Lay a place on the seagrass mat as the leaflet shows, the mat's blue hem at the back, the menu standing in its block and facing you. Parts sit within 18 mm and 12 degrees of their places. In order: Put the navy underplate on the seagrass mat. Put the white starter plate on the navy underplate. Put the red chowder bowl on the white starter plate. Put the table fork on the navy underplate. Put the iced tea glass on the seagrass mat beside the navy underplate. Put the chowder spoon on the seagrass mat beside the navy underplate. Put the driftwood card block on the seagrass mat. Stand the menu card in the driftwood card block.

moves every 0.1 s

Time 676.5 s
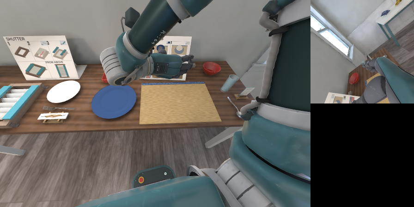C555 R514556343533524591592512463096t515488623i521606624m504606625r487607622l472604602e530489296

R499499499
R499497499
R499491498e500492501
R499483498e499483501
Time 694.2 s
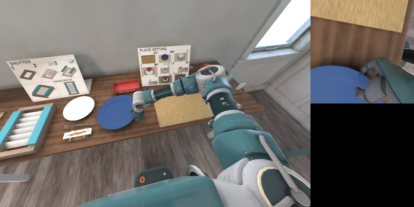C555 R459659341425562525559579481024t515528624i524567626m506567626r490540566l478539560e551574327

R499489499504500512500t500504500m500500499
Rt500504500i500499500
Rt500504500i499500500
Rt500504500
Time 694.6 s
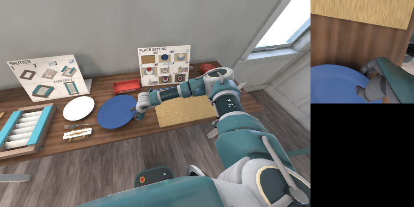C555 R458656341419553527550585484021t515532624i524568626m506568625r490540566l478539560e556575325

Rt500504500m501500500
Rt500504500i500498500
Rt500503500i500498500
Rt500503500m500499500
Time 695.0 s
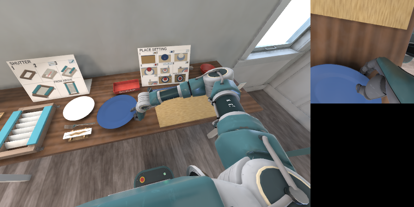C555 R458656341419553527550585484018t515536624i524569626m507569626r490540566l478539560e556575325

Rt500503500i500498499
Rt500503500
Rt500503500
Rt499503500
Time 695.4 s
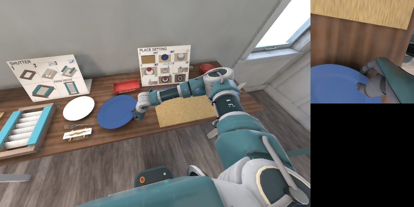C555 R458656341419553527550585484013t515541624i524569626m507570626r490540566l478539560e556575325

Rt500501499m500497499
Rt501512495i499492498m499492497r500500498l501500498
Rt503524488i498485496m499485494r500500497l501500497
Rt504530482i497481494m499482492r500500497
Rt503523486i498485495r500500497l501500497
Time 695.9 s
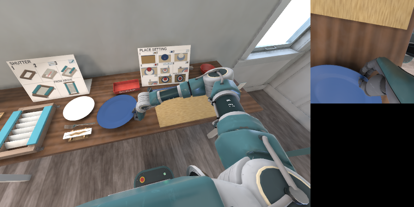C555 R458656341419553527550585484000t516551620i523564624m506564624r490540563l479539557e556575325

Ri498485495r500500497
Rr500500497l501501498
Rr500500497l500500498
Rl500500498
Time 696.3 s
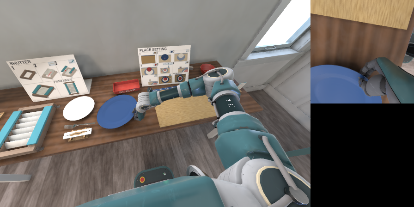C555 R459656341419553527550585484000t516551620i523564624m506564624r490540560l479539554e556575325

Rr500501497l500500498
hold
R497493499
R494482500499500499500r500501499l500501499e495486504
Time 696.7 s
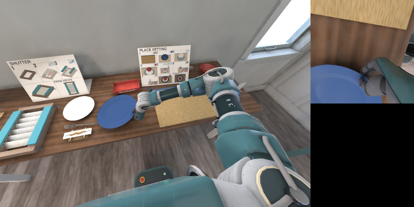C555 R458655341419553527550585484000t516551620i523564624m506564624r490541557l479539552e556574325

R490470501499500498500
R487461503499500497500
R484456504499500496500r499501499l500501499
R481454505498500494500
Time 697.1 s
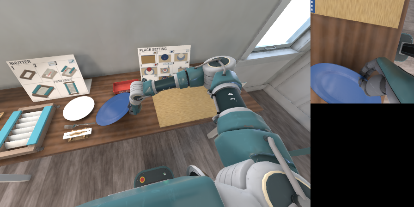C555 R453640343422557526555582482000t516551620i523564625m506564624r490542557l478541551e552565328

R477455506498500493500
R474457507498500493500
R471460508498500492500
R469463509497500492500
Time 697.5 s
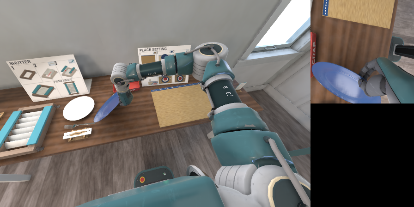C555 R443623346429567523564574479000t516549621i523564624m506564624r490542556l478541551e540555329

R467463509497500493500
R467464510498500494500
R473462508499501495500t504525484m499487494r500501499l500501500
R483458505500501496500
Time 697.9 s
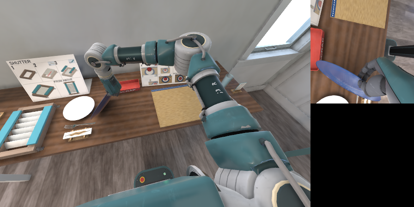C555 R433611349435573521570568477001t516548622i523563624m506564623r490542556l478541551e524548328

R503459505500506498500t504527483i499488496m500487495
R526466508500515501500e520480500
R544475513501522502500e537484502
R552482514501525501500e542487501
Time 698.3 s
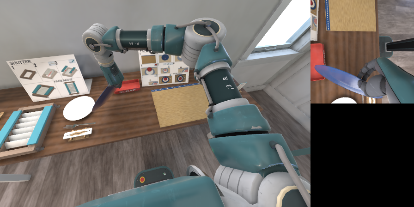C555 R443597354443575534564566462001t516547622i524562624m507564623r490543556l478542551e528540327

R553487513501526501500e542490499
R552489512501526501500e541490497
R551490510501526501500
R551491509500526501500
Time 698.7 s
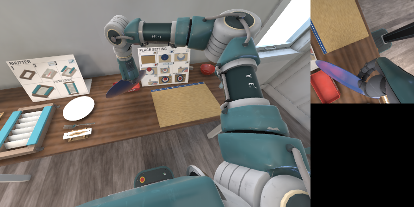C555 R464594360459575552547566441001t516547622i524562624m507564624r490543556l478542551e545536326

R552493508500526501500
R553495507501525501500
R553495507501525500500t504529482
R552495506501525500500
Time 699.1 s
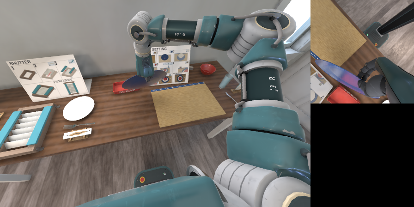C555 R486592365479575563523566428001t516547622i524562624m507564624r490543556l478542551e560535323

R552496506501526500500
R552497506501526500500e533499486
R552496507501525500500e531499485
R552495507502525500500e529501485
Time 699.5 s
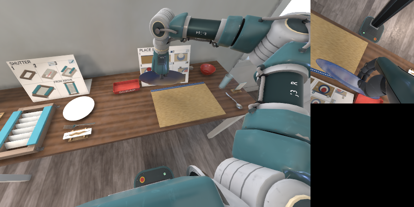C555 R509591368503575566497566425001t516547622i524562624m507564624r490543556l478542551e573535317

R552496506502526500500e529504484
R553496505501526500500e527503484
R553497504501526500500e526503483
R553497503501527500500
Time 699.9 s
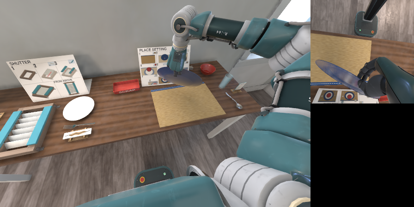C555 R531591371526575560470566431001t516547622i524562624m507564624r490543556l478542551e584536311

R552499502501527499500
R552500501501527499500
R545506500501524499500
R535513500502519499500
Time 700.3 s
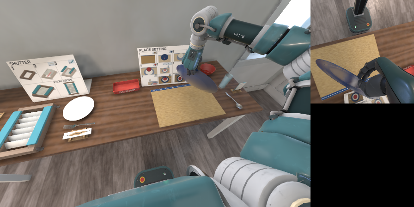C555 R552593371546575547448566446001t516547622i524562624m507564624r490543556l478542551e593539305

R521517499501512499500
R508515499501505499500
R500509498
hold
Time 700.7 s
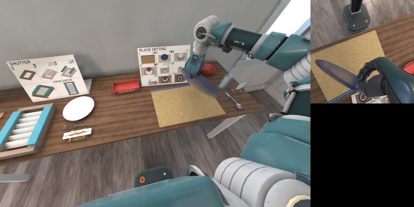C555 R556599371549575544444566450001t516547622i524562624m507564624r490543556l478542551e595542303

hold
hold
hold
Rt505530481i498489496
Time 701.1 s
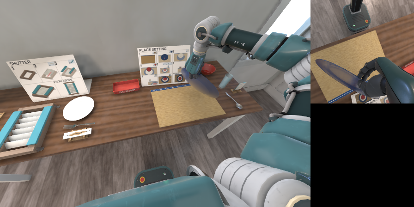C555 R556599371549575544444566450001t516547622i524562624m507564624r490543556l478542551e595542303

R499497499
R499497499502500498500
hold
hold
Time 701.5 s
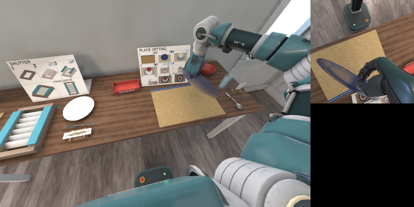C555 R556599372550574545445567450001t516547622i523563624m507564624r490543556l478542551e595542303

R501507501
R503517503
R502522502e498504503
R498519498
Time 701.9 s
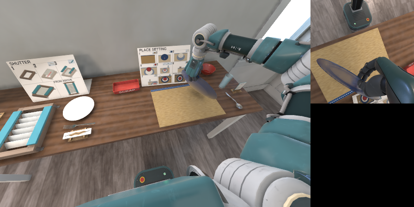C555 R557606373550574545445567450001t516547622i523563624m507564624r490543556l478542551e595544303

R489517491502500497500
R482519484504500496500
R478521480505500496500
R478523479504500496500
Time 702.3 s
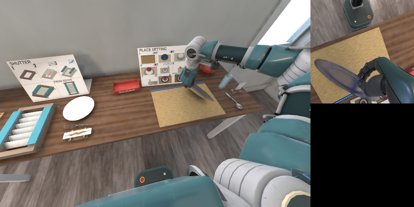C555 R552613368552571547447571453001t516548622i523563624m507564624r490543556l478542551e594545305

R479524480504500495500
R479525481504500495500
R480525482504500496500
R481527482504500496500
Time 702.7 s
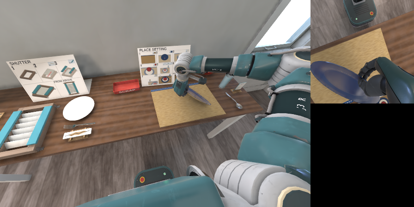C555 R543624360557565551452576457000t516550621i523564624m507564624r490543556l478542551e591548308

R483528484505500495500
R484530485505500495500e483509514
R485531486505500495500e483509514
R485531487504499495500t504526483i498486496m498487495
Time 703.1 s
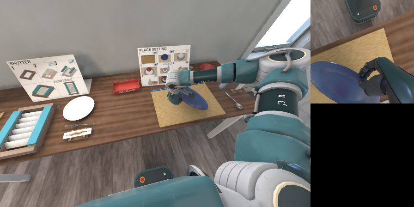C555 R537637355561557555457582462000t517551620i523565624m507564624r490543556l478542551e585552314

R487532488503500496500
R489532490503500498500
R492530491502500499500
R493526493500500501500t503519489i499488497m500491497
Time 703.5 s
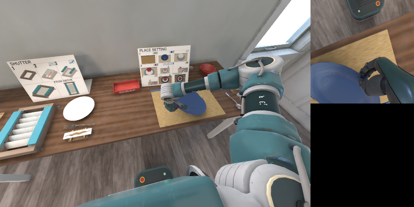C555 R534650351563554556460584464000t516552620i523565625m505564624r490543556l478542551e578559318

R495521495497500503500t501506497i500496499m500496499e496510502
R497515497496500505500t500499500i500501500m500500499e502504499
R499512498494499507500t500498500i500502500m500501499
R500511499492500509500t500498500i500502500m500501499
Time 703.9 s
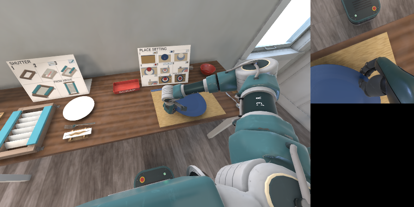C555 R533656350559560553455580460001t516550620i523567625m505566625r490543556l478542551e578562318

R499512499491500510500t501497501i500502500m500501500
R499511499492500510500t500497501i500502500m500501500
R499511499492499510500i499502499m500500499
R499511498492500509500
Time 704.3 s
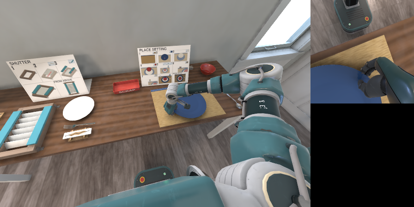C555 R532662350549575544444566450008t516547621i523571625m505570625r490543556l478542551e581564316

R498509498492500508500
R498507498494500507500
R499504498i500499500m500497499
R499501499499500502500
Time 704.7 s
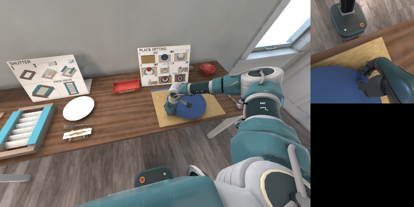C555 R531665350543582539439558446007t516547621i522570624m505568624r490543556l478542551e583566315

Ri500499500
Rm499499499
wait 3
Rm500500501
hold
hold
R494500493i501498501
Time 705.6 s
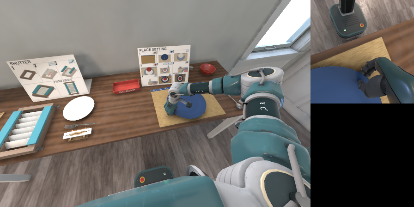C555 R531665350543582538439557445007t516547621i523569624m505568624r490543556l478542551e583566315

R489499489i501497501
R488491488500499499500i500496500
R490481492500498499500t501501499i500497500m501501500
R486476496500492499500t501499500i500497500m501499500r500500501l500500501
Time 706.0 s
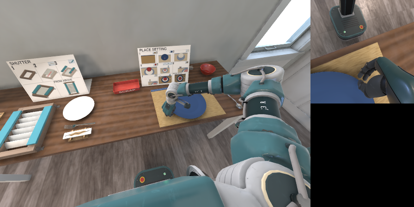C555 R527661346542582539440558444005t516546621i523565625m505568624r490543556l478542551e582565315

R480478498500485499500t500488502i500499500r500498504l501498503e489488508
R470485500500476499500t499485503r500497505l501498505
R464490501500471498500t499487502i500501500m501498500r500498506l500499503
R461493501500469498500t499492501m501499501l501498503
